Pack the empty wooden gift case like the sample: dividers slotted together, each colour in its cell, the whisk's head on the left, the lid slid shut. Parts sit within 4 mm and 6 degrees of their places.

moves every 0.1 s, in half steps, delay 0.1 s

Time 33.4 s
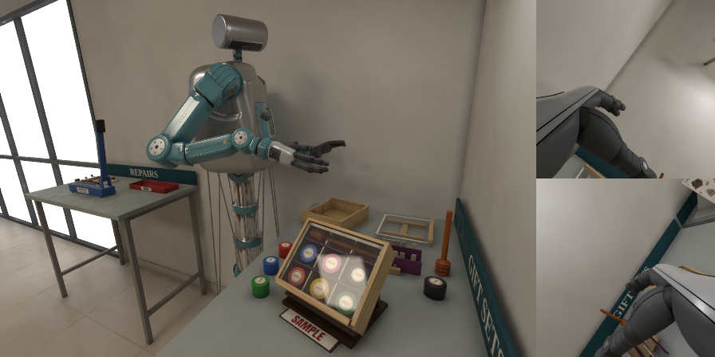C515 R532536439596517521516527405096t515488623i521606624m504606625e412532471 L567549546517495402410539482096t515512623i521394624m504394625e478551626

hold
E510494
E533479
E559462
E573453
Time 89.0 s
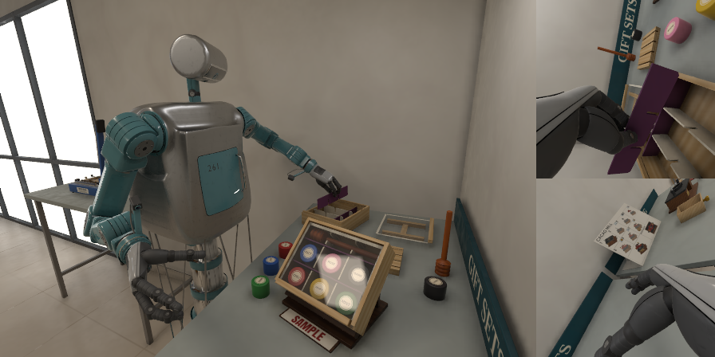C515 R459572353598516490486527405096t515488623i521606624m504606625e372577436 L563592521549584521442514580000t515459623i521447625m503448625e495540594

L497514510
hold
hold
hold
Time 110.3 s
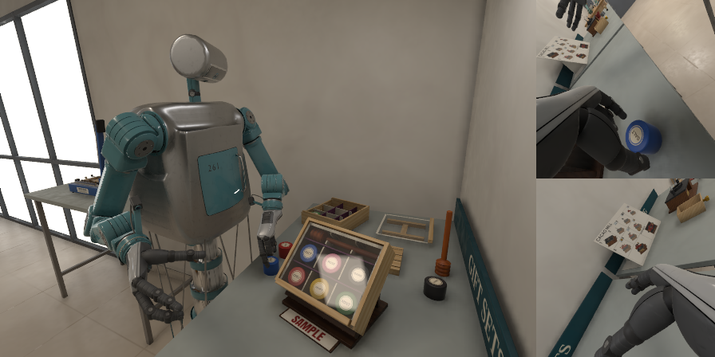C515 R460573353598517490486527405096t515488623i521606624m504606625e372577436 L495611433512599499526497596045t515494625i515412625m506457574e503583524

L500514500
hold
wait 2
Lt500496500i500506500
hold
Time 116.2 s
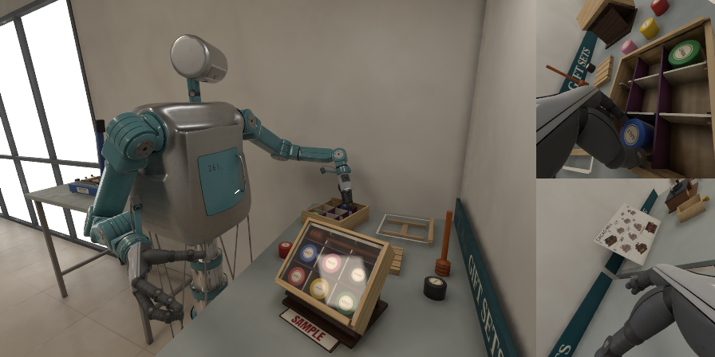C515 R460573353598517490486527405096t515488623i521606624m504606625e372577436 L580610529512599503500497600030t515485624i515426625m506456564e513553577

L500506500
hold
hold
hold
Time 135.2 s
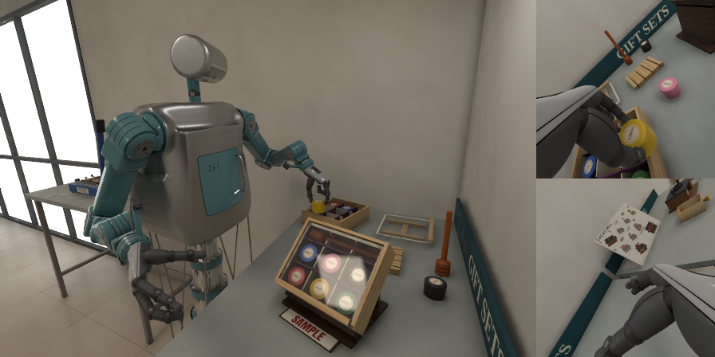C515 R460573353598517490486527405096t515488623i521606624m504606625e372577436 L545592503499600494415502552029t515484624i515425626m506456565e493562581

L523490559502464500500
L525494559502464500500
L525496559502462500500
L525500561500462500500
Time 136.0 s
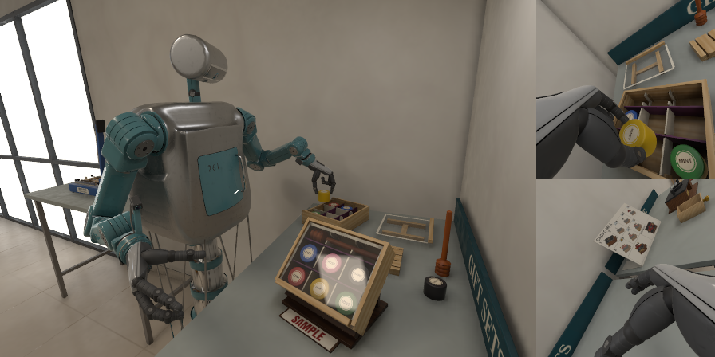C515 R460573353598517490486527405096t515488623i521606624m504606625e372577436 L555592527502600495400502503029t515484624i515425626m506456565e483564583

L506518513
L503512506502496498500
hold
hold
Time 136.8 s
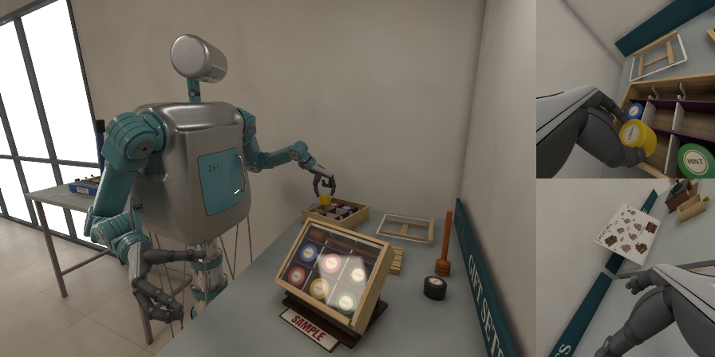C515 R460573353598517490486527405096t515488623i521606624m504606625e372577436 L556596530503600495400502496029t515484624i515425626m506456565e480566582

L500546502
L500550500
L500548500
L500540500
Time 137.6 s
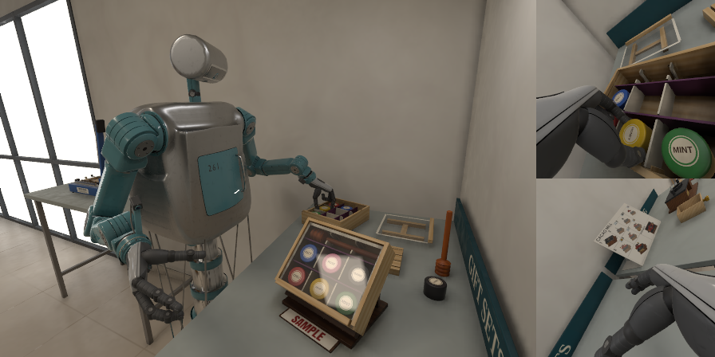C515 R460573353598517490486527405096t515488623i521606624m504606625e372577436 L556612530503600495400503496029t515484624i515425626m506456565e474570578

hold
hold
Lt500497500i500504500
Lt500501500i500501500
Li500499500
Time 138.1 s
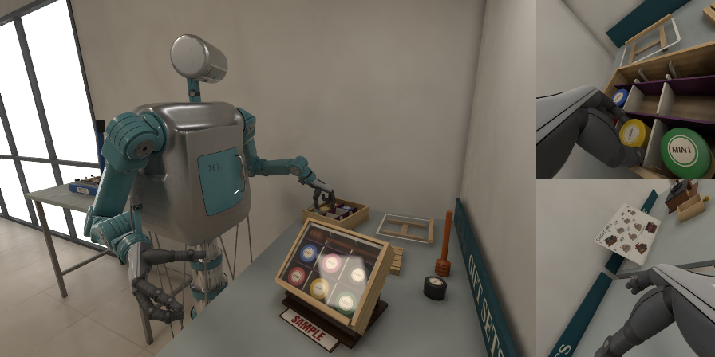C515 R460573353598517490486527405096t515488623i521606624m504606625e372577436 L557612530503600495400503496029t515484624i515425626m506456565e474570578

Lt500502500i500499500
Lt500502500i500499500
hold
Lt500502500
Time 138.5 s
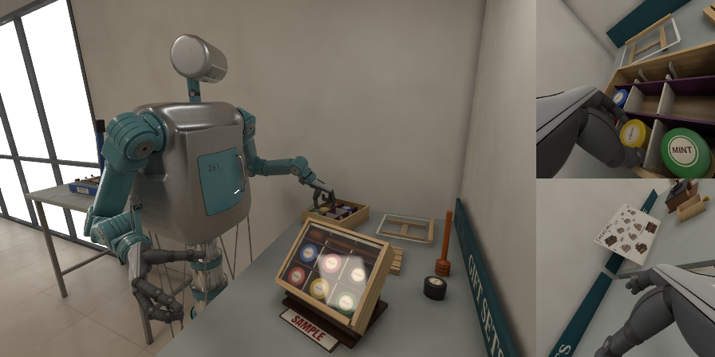C515 R460573353598517490486527405096t515488623i521606624m504606625e372577436 L557612530503600495400503496031t515485624i515422626m506456565e474570578

L498496500
L498484500t500502500
L498470500t500503500
L500454498t500501500i500499500m500500501
L501444494500502502500t500499500m500501505e526486512
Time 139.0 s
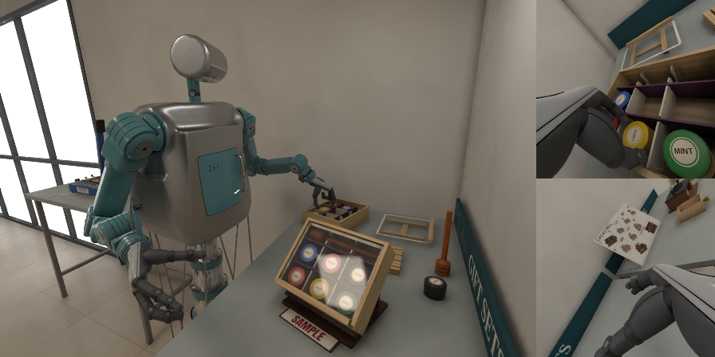C515 R460573353598517490486527405096t515488623i521606624m504606625e372577436 L556609530503600495400503496032t515486624i515422626m506456565e474569579

L501446478500504500500t500498500m500500506e535490507
L497462452498506500500m500500506
L493480426498508500500m500500505
L493492408498510500500
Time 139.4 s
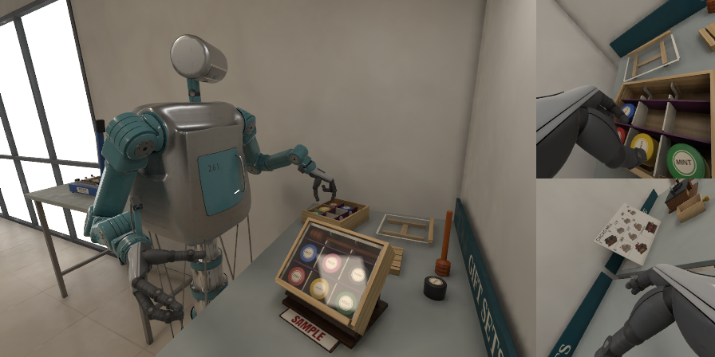C515 R460573353598517490486527405096t515488623i521606624m504606625e372577436 L556598525503600495400502499032t515486624i515422626m506456570e481568579

L493500398498512500500
L493502396498512500500m500500501
L491502396498512500500
L491502394498512500500
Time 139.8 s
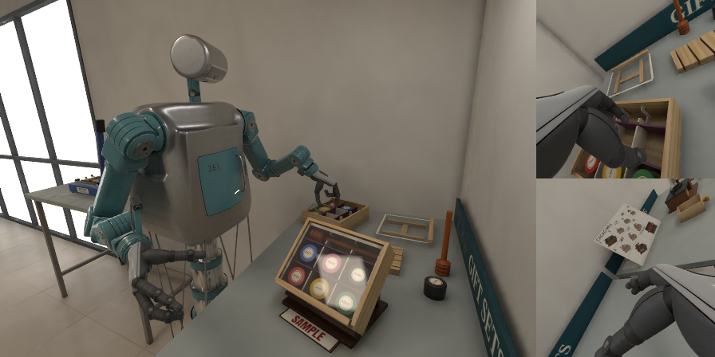C515 R460573353598517490486527405096t515488623i521606624m504606625e372577436 L555598505502600494400502507031t515485624i515422626m506457574e492575568

L491502394498512500500
L491504394498512500500
L491504396498512500500
L491504398498512500500
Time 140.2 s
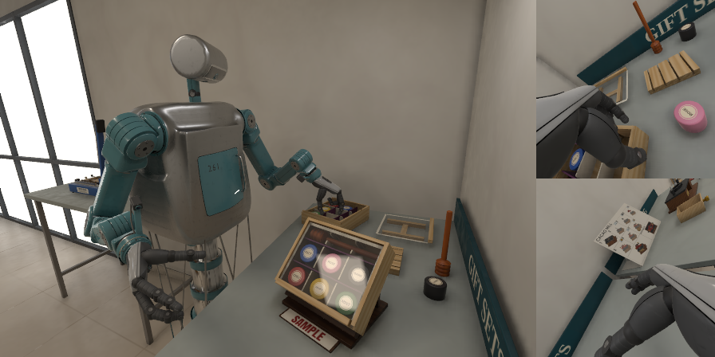C515 R460573353598517490486527405096t515488623i521606624m504606625e372577436 L553598482501600493401502515031t515485624i515422626m506457574e499581550

L493508412496512501500
L494518432496508501500
L496524458498504500500e503500477
L497522482e499500496
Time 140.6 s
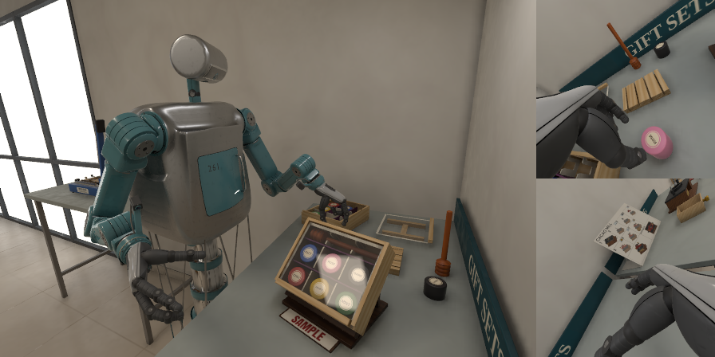C515 R460573353598517490486527405096t515488623i521606624m504606625e372577436 L551600464500600491403502523031t515485624i515422626m506457574e502583536

L500516498500502500500
hold
hold
L500500500
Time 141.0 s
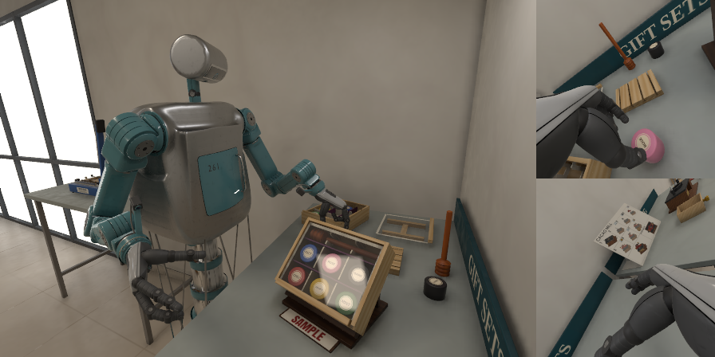C515 R460573353598517490486527405096t515488623i521606624m504606625e372577436 L551604461500600491403502524031t515485624i515422626m506457574e502583535

hold
L500502500t500502500i500497500
L500508500t500508500i500492500
L500516500t500509500i500491500
L500526500
L502532500500498500500t500504500
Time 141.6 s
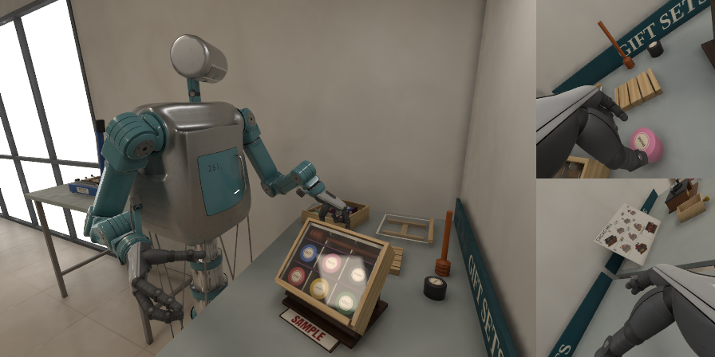C515 R460573353598517490486527405096t515488623i521606624m504606625e372577436 L551605461500600491403502524040t515491625i515415626m506457574e501583535

L500532500
L498530500
L500522500
L502514500
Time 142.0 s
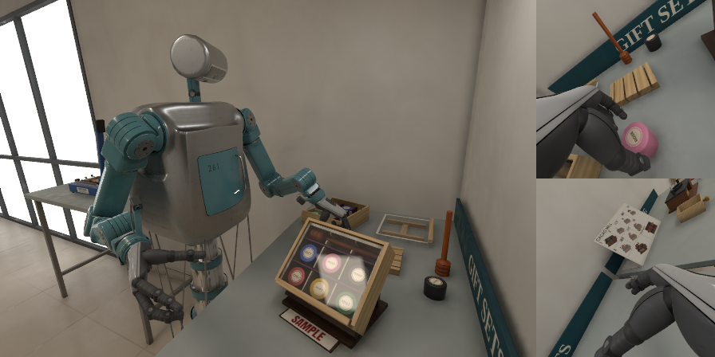C515 R460573353598517490486527405096t515488623i521606624m504606625e372577436 L551612461500600491403502523046t515495625i515412626m506457574e499584536

hold
hold
hold
Lt500495500i500503500
hold
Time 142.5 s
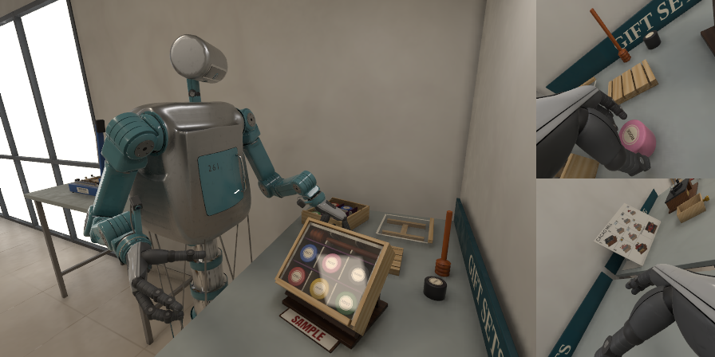C515 R460573353598517490486527405096t515488623i521606624m504606625e372577436 L551614461500600491403502523046t515495625i515412626m506457574e498584537

hold
Lt500496500i500503500
Lt500496500i500503500
hold
Lt500497500i500503500
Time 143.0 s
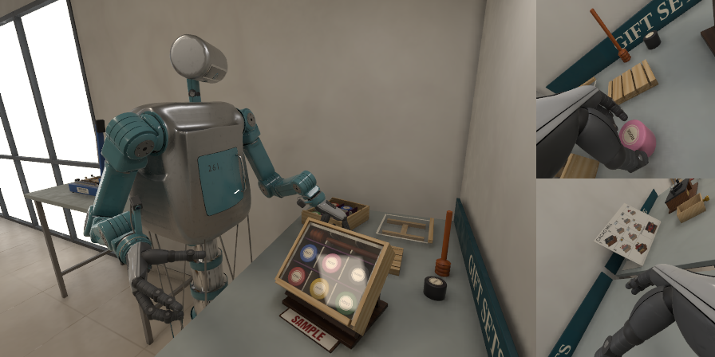C515 R460573353598517490486527405096t515488623i521606624m504606625e372577436 L551614461500600491403502523037t515489625i515417626m506457574e498584537

Lt500497500i500504500
Lt500497500
Lt500496500i500505500
Lt500496500i500505500
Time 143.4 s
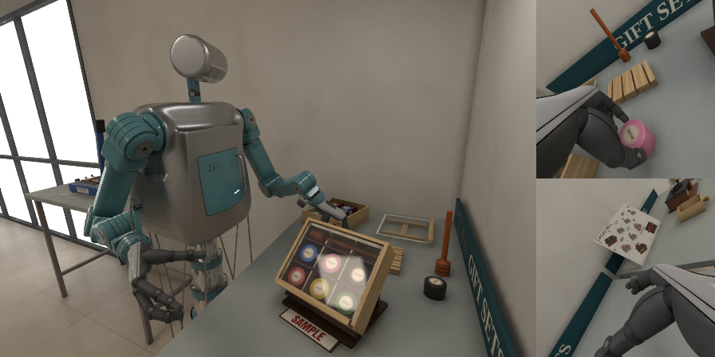C515 R460573353598517490486527405096t515488623i521606624m504606625e372577436 L551614461500600491403502523032t515485625i515421626m506457574e498584537

Lt500496500i500506500
Lt500499500i500503500
Lt500495499i500506499m500500498
L500496500t501493499i501507499m500500497
L498486500t501491499i501508499m500500497
L501466504m500500497
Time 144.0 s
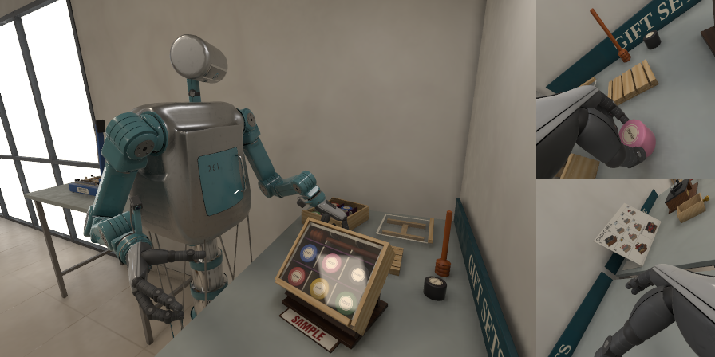C515 R460573353598517490486527405096t515488623i521606624m504606625e372577436 L551614461500600491403502523029t515484624i515425626m506457572e498584537

L504448512t500492499m500500497
L510436529500496500500m500500497
L515432550500492500500m500500497
L520434568500490500500
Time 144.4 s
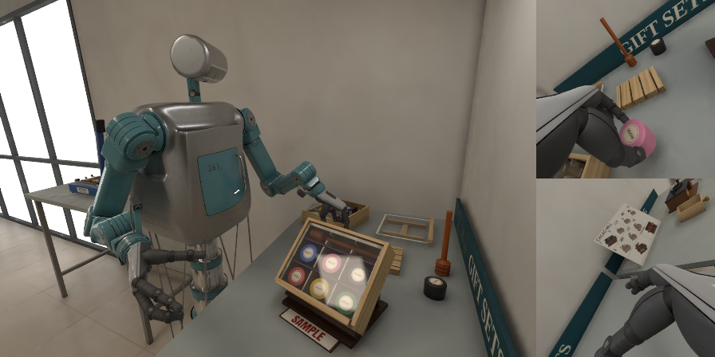C515 R460573353598517490486527405096t515488623i521606624m504606625e372577436 L552604464500600491403502522028t515483624i515424626m506456569e501583537

L524440581500490500500m500500497e519480548
L525450589500490500500e515478559
L526462595500488502500e505478562
L528472597502486502500
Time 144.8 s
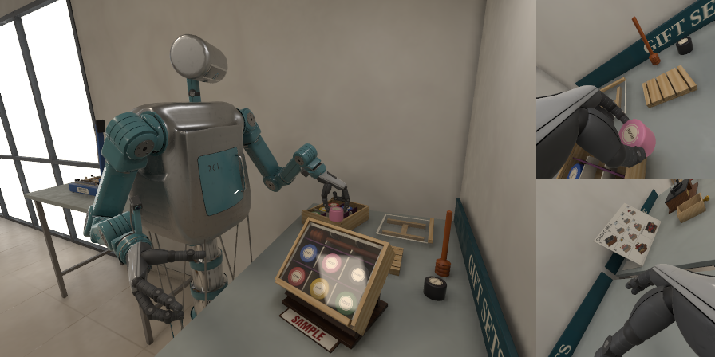C515 R460573353598517490486527405096t515488623i521606624m504606625e372577436 L557591480501600490401503515028t515483624i515424626m506456566e504579547

L531480599502486500500
L529492599500486500500
L529508601500486500500
L527522591502488500500
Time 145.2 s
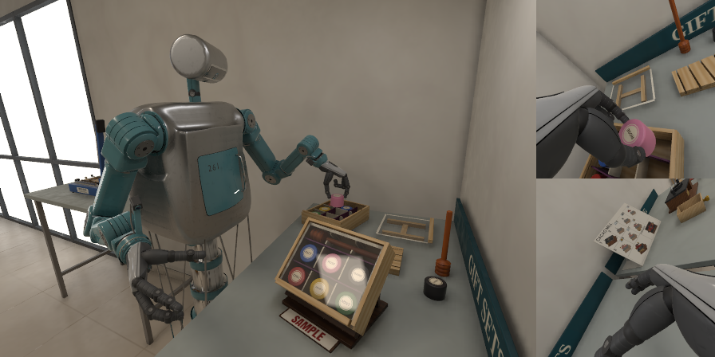C515 R460573353598517490486527405096t515488623i521606624m504606625e372577436 L563587501501600491400502505028t515483624i515424626m506456565e502575560

L521534574502490500500
L513534549
L507528523
L503516508500498500500
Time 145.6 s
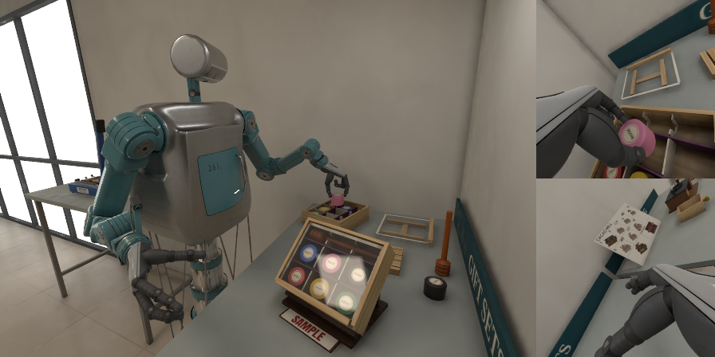C515 R460573353598517490486527405096t515488623i521606624m504606625e372577436 L567593517502600491400502498028t515483624i515424626m506456565e494573569

hold
hold
hold
L498510500
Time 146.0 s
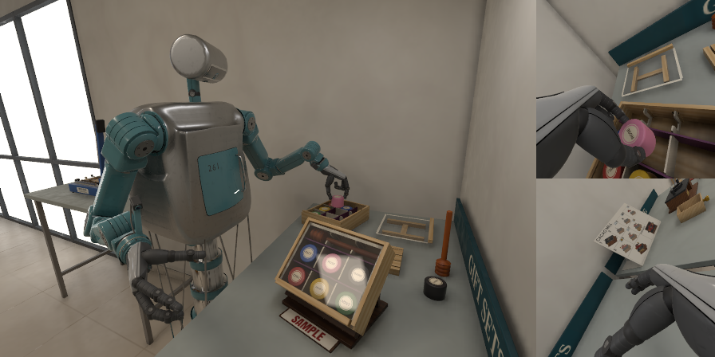C515 R460573353598517490486527405096t515488623i521606624m504606625e372577436 L567595518502600491400502497028t515483624i515424626m506456565e492573569

L498522500
L498536500
L498544498
L500550498500500498500
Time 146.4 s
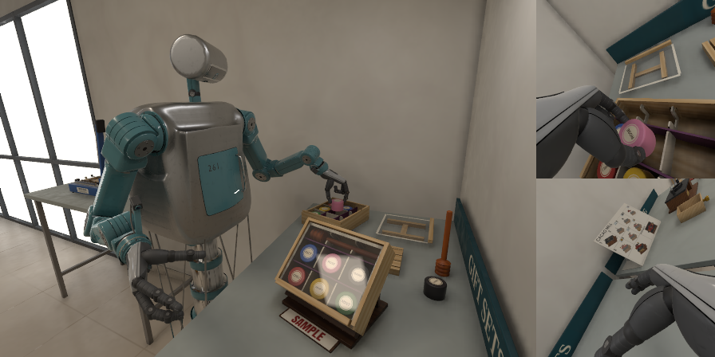C515 R460573353598517490486527405096t515488623i521606624m504606625e372577436 L567601518502600491400502498028t515483624i515424626m506456565e490574569

L500548500
L500540500
L500530500
L500520502
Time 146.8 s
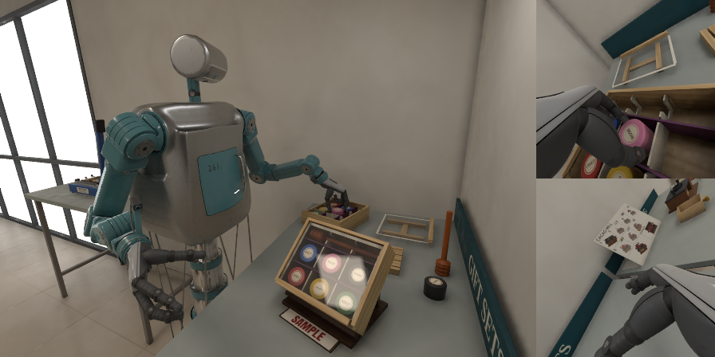C515 R460573353598517490486527405096t515488623i521606624m504606625e372577436 L567610518503600491400502498028t515483624i515424626m506456565e486576568

L498512500
hold
hold
hold
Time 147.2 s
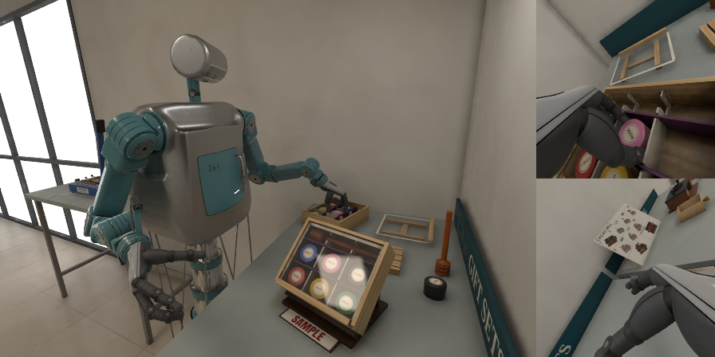C515 R460573353598517490486527405096t515488623i521606624m504606625e372577436 L567612518503600491400503498028t515483624i515424626m506456565e485577567

Lt500496500i500504500
Lt499500500i500501500
Lt500501500i500499500
Lt500502500i500498500
Li500498500
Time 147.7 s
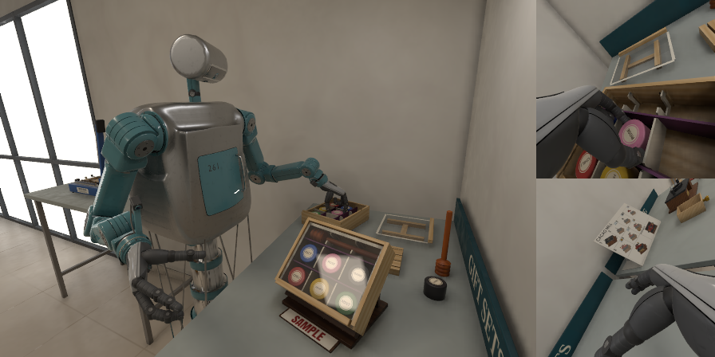C515 R460573353598517490486527405096t515488623i521606624m504606625e372577436 L567612518503600491400503498030t515485625i515423626m506456565e485577567

hold
Lt500501500
L502496500
L500486500
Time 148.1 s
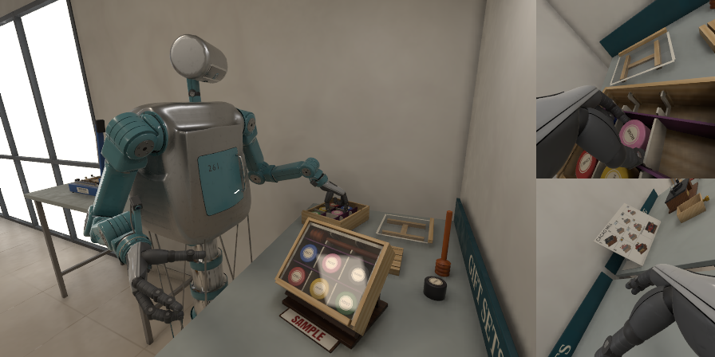C515 R460573353598517490486527405096t515488623i521606624m504606625e372577436 L567612518503600491400503497032t515486625i515422626m506456565e485577567

L500472500t501500500i500499500m500500502e514490510
L500456500t500499500m500500505e520488511
L500442502m500500506
L500434500t500499500i500500499m500500506
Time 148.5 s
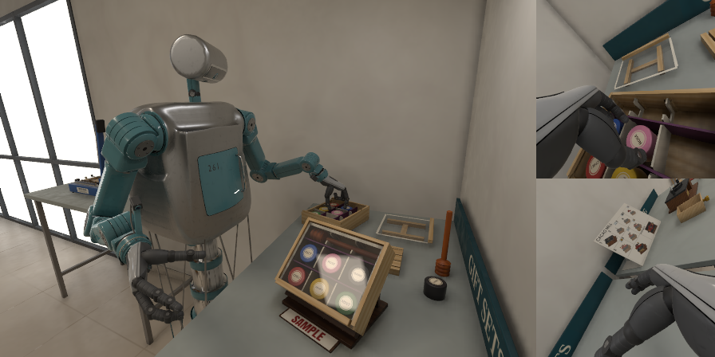C515 R460573353598517490486527405096t515488623i521606624m504606625e372577436 L567605518503600491400503497032t515486625i515421626m506457568e487575569

L502430500m500500504
L500440500m500500503
L500458500
L500476500
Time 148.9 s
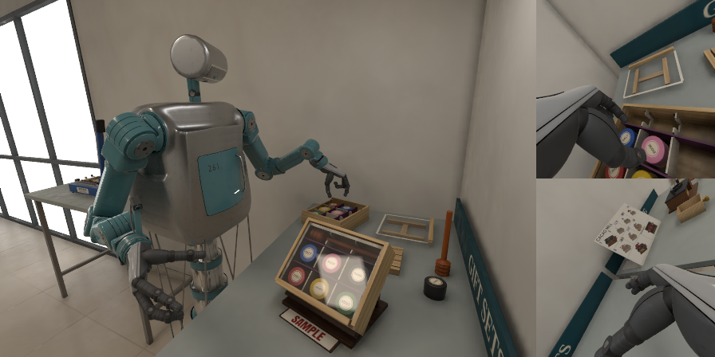C515 R460573353598517490486527405096t515488623i521606624m504606625e372577436 L567592518503600491400503497031t515485625i515421625m506457573e493573570

hold
L500498500
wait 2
B500501497
B499504488
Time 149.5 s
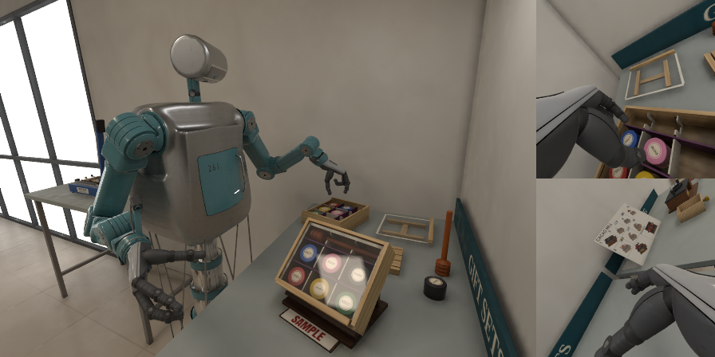C515 R460573353598517490486527405096t515488623i521606624m504606625e372577436 L567590518503600491400503497031t515485625i515421625m506457574e495572570

B497508475
B496513462
B495517450
B495520441
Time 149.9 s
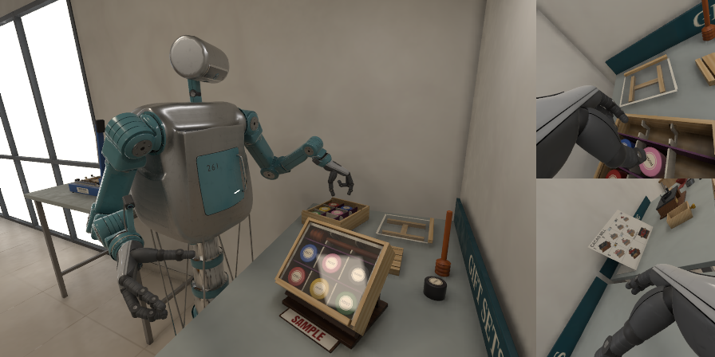C515 R451573354597517483479527406096t515488623i521606624m504606625e369577444 L570589512502600491400503505031t515485625i515421625m506457574e502572568

B494522434
B494523429
B494524427
B494524427
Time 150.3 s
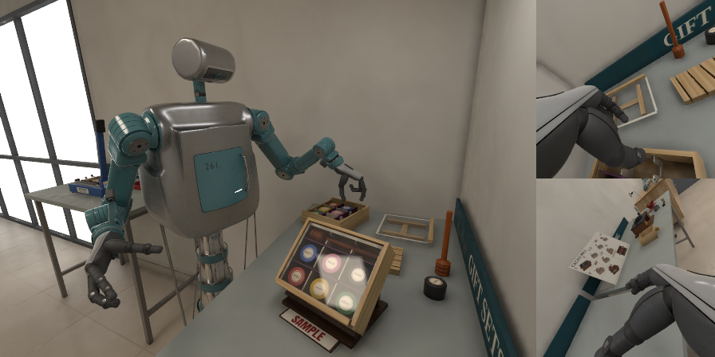C515 R429572363592517464461527412096t515488623i521606624m504606625e366577466 L577590493500600491403502524031t515485625i515421625m506457574e521572562

B494524429
B494522434
B495519441
B496516451
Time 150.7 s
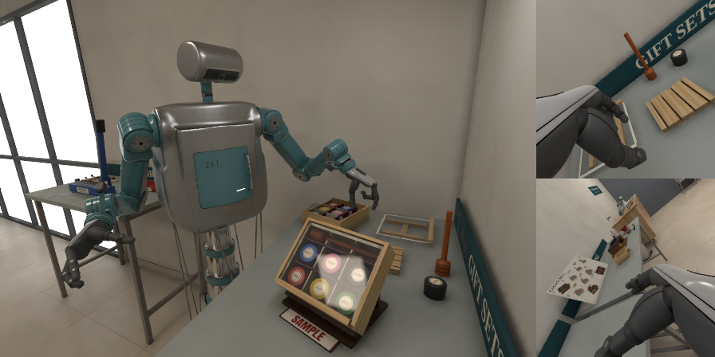C515 R407572377582517445443527422096t515488623i521606624m504606625e368577491 L580590472498600491411502545031t515485625i515421625m506457574e540572551

B497513462
B497509474
B498504487
hold
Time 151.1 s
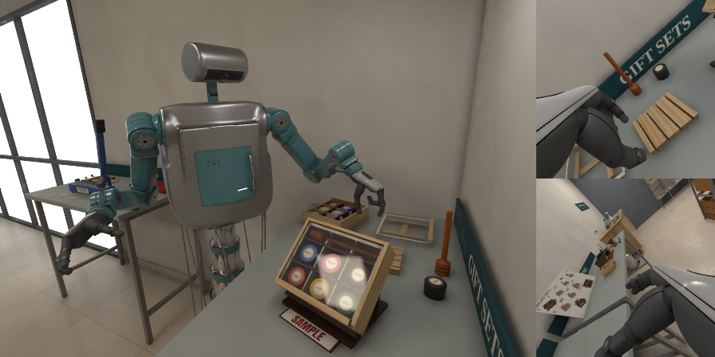C515 R396572386575517436434527430096t515488623i521606624m504606625e372577505 L579590460497600491417502556031t515485625i515421625m506457574e550572543

hold
hold
hold
hold
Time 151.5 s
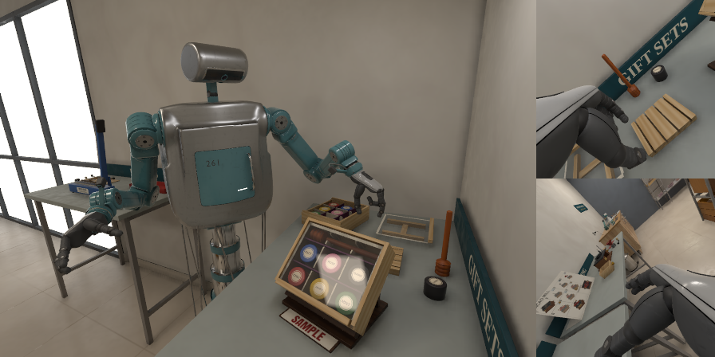C515 R395573387574517435433527430096t515488623i521606624m504606625e372577506 L579590459497600491417503556031t515485625i515421625m506457574e550572543

hold
L506502486500502500500t500504500i500497500
L512504469499504501500t500509500i500491500
L522508442497506503500t500509500
